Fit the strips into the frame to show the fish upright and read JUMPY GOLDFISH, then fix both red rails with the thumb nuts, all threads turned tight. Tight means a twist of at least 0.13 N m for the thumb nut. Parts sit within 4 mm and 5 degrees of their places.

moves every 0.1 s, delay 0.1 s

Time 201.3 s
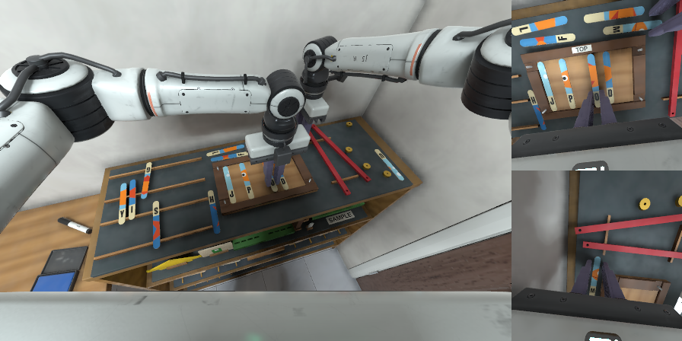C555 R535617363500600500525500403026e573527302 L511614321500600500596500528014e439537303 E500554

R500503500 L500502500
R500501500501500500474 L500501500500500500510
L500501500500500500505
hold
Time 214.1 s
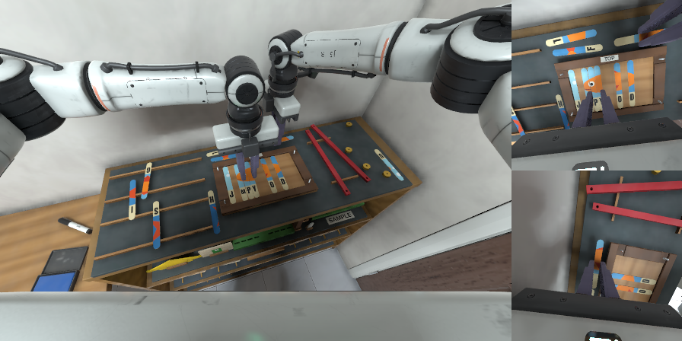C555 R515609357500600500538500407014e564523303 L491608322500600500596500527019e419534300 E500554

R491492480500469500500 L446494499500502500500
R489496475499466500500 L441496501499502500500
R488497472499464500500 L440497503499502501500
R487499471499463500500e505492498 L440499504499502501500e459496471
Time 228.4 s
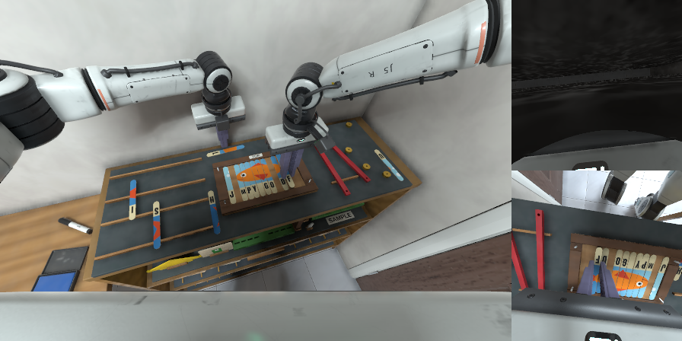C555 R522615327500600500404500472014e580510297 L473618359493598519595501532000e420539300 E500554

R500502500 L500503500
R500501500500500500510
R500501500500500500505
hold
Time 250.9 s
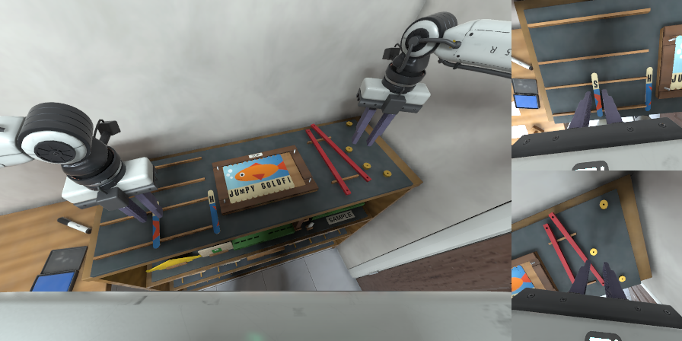C555 R577602348501600500598499479030e612523283 L437611294500600501595500531026e371534261 E500554

hold
L500505500
L500509500499501500500
L500510500
L500509500
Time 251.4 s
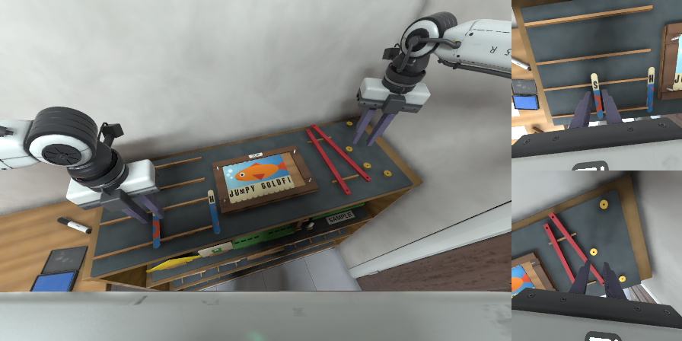C555 R577602348501600500598499479030e612523283 L437614294500600500595500531026e371535261 E500554

L500507500
L500505500
L500503500
L500501500500500499474
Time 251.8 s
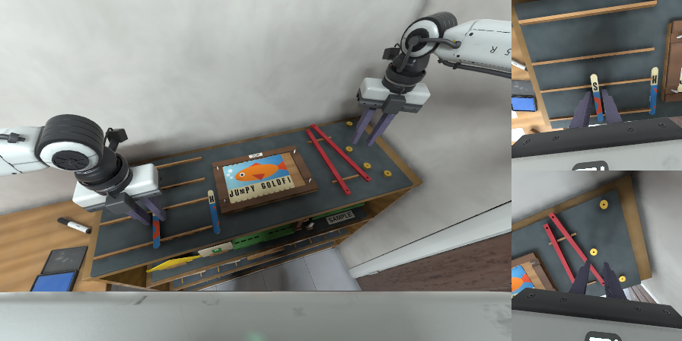C555 R577602348501600500598499479030e612523283 L437616295500600500595501531026e371536262 E500554

hold
L500500500
hold
hold
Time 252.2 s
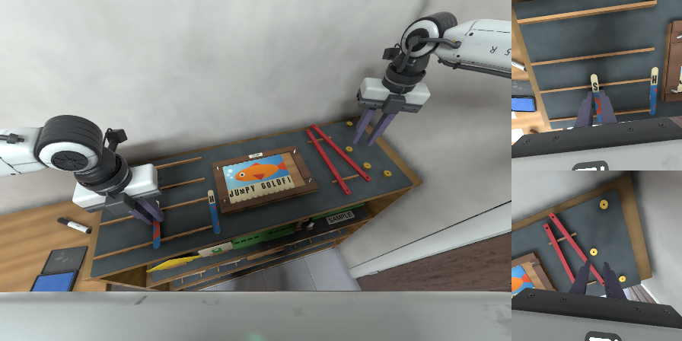C555 R577602348501600500598499479030e612523283 L437616295500600500595500531014e371536261 E500554

hold
L500499500
L500491500
L501482500501501500500e500489501
L508480503500508501500e505489510
L517484507500517501500
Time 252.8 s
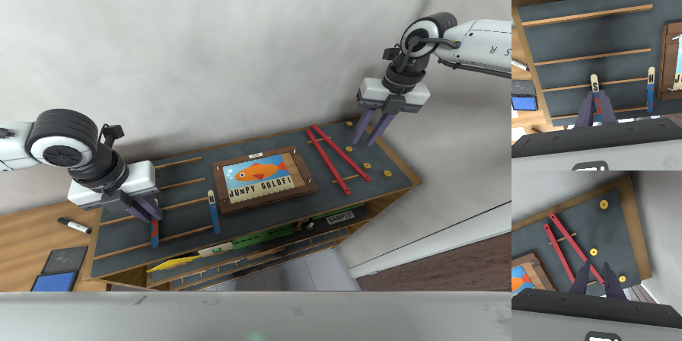C555 R577603348501600500598499479030e612523283 L438612295500600500596500528014e372533263 E500554

L527490511500528500500
L535494514500536500500
L540497516500540500500
L543497517500542499500e535496537
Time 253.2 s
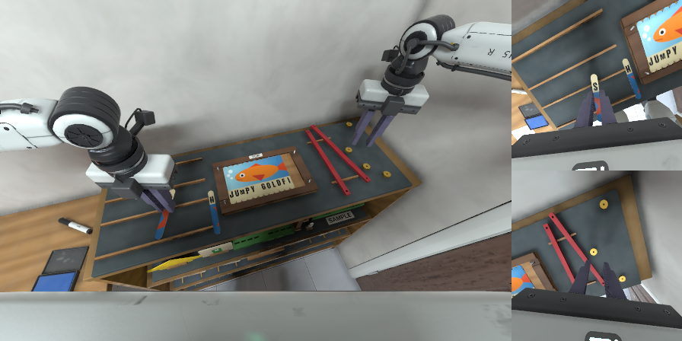C555 R577603348501600500598499479030e612523283 L448608299499600500600501491014e379533273 E500554

L543497517500543499500e535495533
L542498516501544499500e536497529
L542499517501544500500
L542499517501543500500
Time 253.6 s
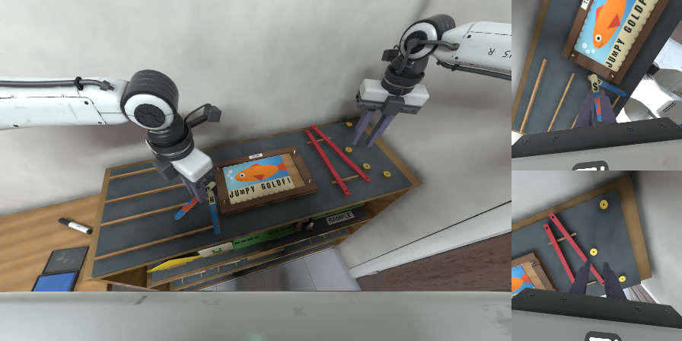C555 R577603348501600500598499479030e612523283 L467607306500600500573500431014e395531289 E500554

L542499517500543499500
L543500517500543499500
R500500500 L543500517501544499500
L542501517501544499500e543500512
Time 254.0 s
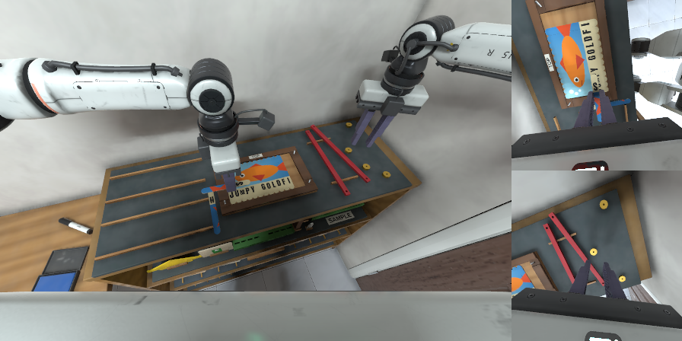C555 R577603348501600500598499479030e612523283 L489607315500600499507499400014e418533300 E500554

L542501517501543499500e542499509
L542502517501543499500e543503507
L542502517501544500500e544504503
L541503517501543500500e544503501
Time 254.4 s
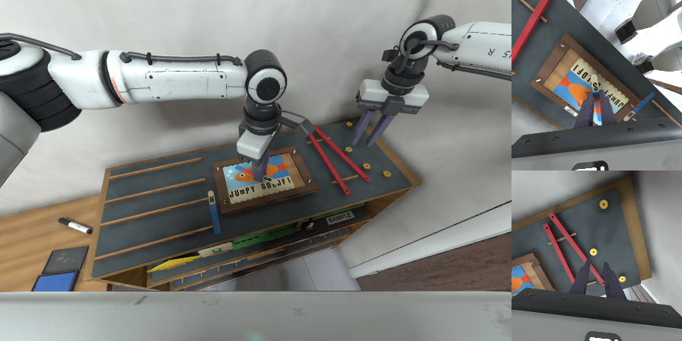C555 R577603348501600500598499479030e612523283 L507607322500600499444499417014e438534303 E500554

L538503516501539499500e541503498
L533504514501534499500
L525507511501527499500
L517509508501519499500
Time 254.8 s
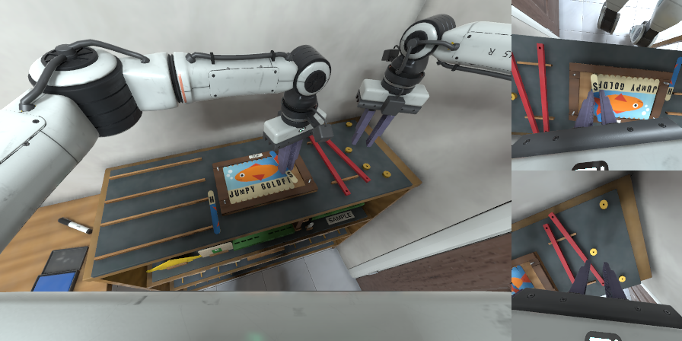C555 R577603348501600500598499479030e612523283 L523609329499600499408499460014e455535302 E500554

L508507504501510499500
hold
L500500501
hold
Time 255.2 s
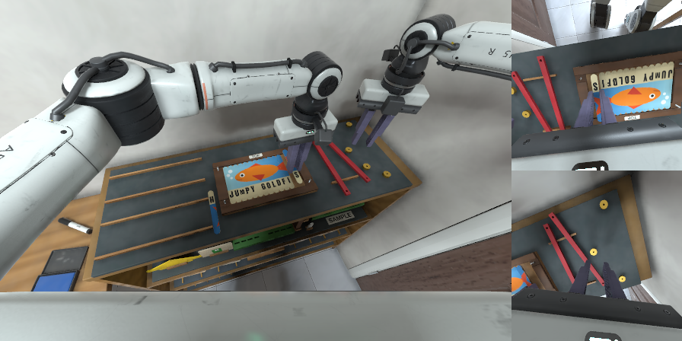C555 R577603348501600500598499479030e612523283 L527611330500600500404500473014e457537301 E500554

hold
hold
hold
L499503500
L498507500
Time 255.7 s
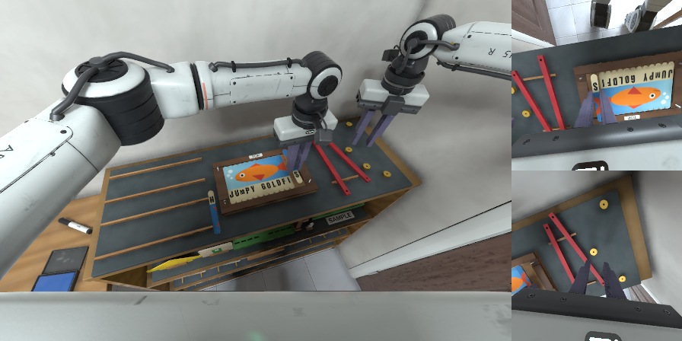C555 R577603348501600500598499479030e612523283 L527611330500600500404500473014e457537301 E500554

L498509500
L499508500500500501500
L500506500
L501504500
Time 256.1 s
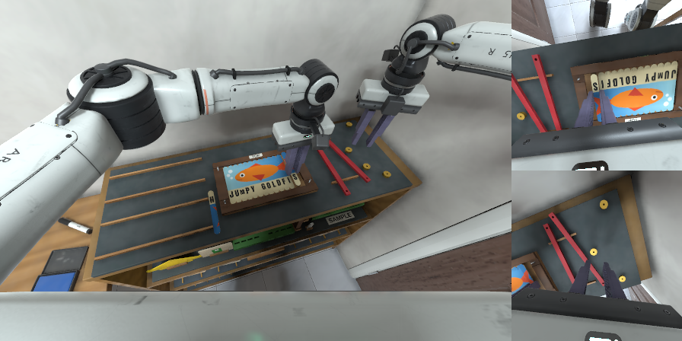C555 R577603348501600500598499479030e612523283 L526614330500600500404500473014e457538301 E500554

L500502500
L500501500500500500510
L500500500500500500505
L500500500
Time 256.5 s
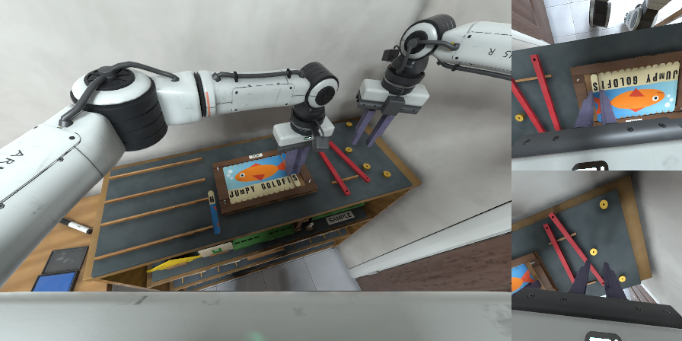C555 R577603348501600500598499479030e612523283 L526615330499600500404499473014e458539301 E500554

hold
hold
hold
L499500500500500500515
L496499499499500502500
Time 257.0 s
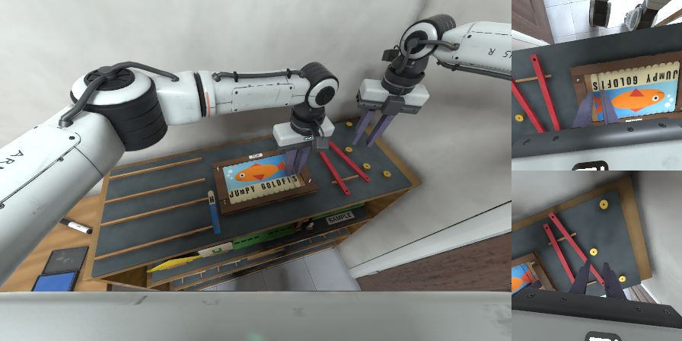C555 R577603348501600500598499479030e612523283 L526615330499600500404500473019e458539301 E500554

L494499498498500504500
L496500499499500504500
R499500499500501500470 L499501499
R494501496501506501500 L500502500
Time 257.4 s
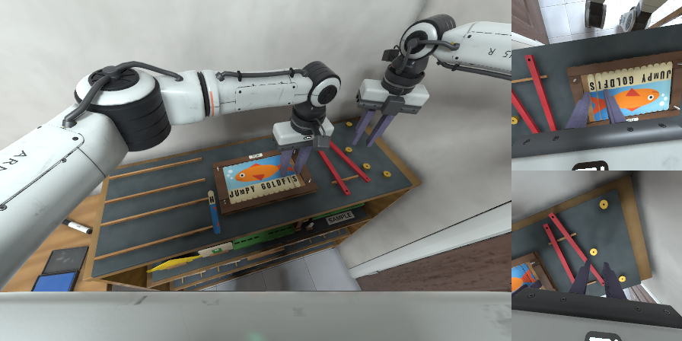C555 R577603348501600500598499479030e612523283 L524615330495600499404495473034e459539300 E500554

R488501492501511501500 L500502500
R482502486501517500500 L499501500
R479502480502523500500 L498501499
R482503473502526501500 L497500499
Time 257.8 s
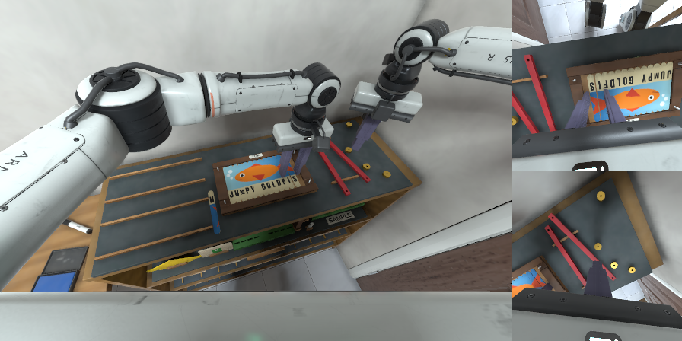C555 R570604342500600502589501454000e614522281 L524616330495600499404495473034e459539300 E500554

R487503469502527502500 L497500499
R493503470501528503500e514497484
R495503474501528503500
R488503480501528502500 L501495500
